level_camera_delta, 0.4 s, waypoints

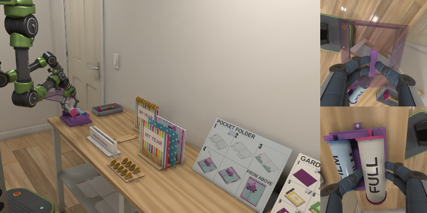R -578 723 1874, -1 100 0, -78 -1 -62, 40, tips 0 -28 145, 12 29 146, -12 29 146. L -715 637 2078, 0 100 0, 42 0 91, 8, tips 0 11 146, 12 -14 145, -12 -14 145. Base. Camera 825, 2 34 94, 100 -5 0

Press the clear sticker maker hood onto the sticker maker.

R500540500500501499485t500510498i500492498m500492498 L500499500500502500492t500480490i500516493m500518492 B500499501
